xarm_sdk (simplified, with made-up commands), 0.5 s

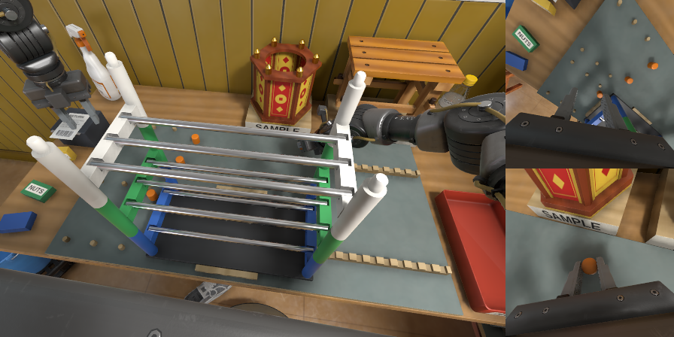R 713 -85 70, 52 31 -80, 51 -86 0, 26. L 513 506 280, 0 0 -100, 49 -87 0, 44. Base. Head 9 54. Camera 123 11 716, 57 9 -81, 15 -99 0
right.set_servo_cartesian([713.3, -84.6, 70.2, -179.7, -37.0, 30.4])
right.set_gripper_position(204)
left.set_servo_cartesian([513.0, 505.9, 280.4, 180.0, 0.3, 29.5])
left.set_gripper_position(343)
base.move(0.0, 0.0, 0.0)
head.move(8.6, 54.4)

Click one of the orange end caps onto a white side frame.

right.set_servo_cartesian([713.6, -85.6, 207.4, -179.7, -36.9, 30.4])
right.set_gripper_position(0)
left.set_servo_cartesian([512.6, 506.0, 280.6, 180.0, 0.2, 29.5])
